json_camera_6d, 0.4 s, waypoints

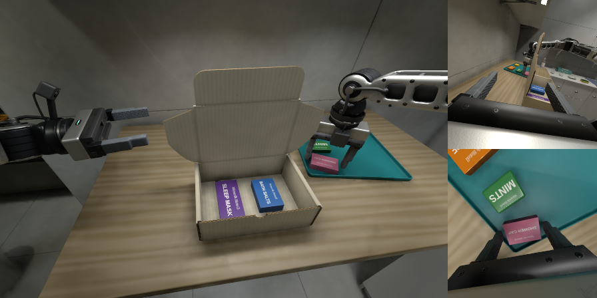R 285 27 529, 0 77 64, 92 25 -30, 83. L -169 -50 392, 96 -18 22, 28 62 -74, 100. Base. Head -4 40. Camera 1280, 0 -77 -64
{"right": {"position": [0.285, 0.027, 0.529], "rotation": [0.387, -0.591, 0.708, 0.922, 0.247, -0.298], "gripper": 0.083}, "left": {"position": [-0.169, -0.050, 0.392], "rotation": [0.002, -0.766, -0.643, 0.280, 0.617, -0.735], "gripper": 0.100}, "base": [0.000, 0.000, 0.000], "head": [-0.071, 0.697]}

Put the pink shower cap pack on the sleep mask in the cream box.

{"right": {"position": [0.291, 0.032, 0.530], "rotation": [0.384, -0.595, 0.706, 0.923, 0.247, -0.294], "gripper": 0.083}, "left": {"position": [-0.169, -0.050, 0.391], "rotation": [0.001, -0.766, -0.643, 0.280, 0.617, -0.735], "gripper": 0.100}, "base": [0.000, 0.000, 0.000], "head": [-0.068, 0.697]}
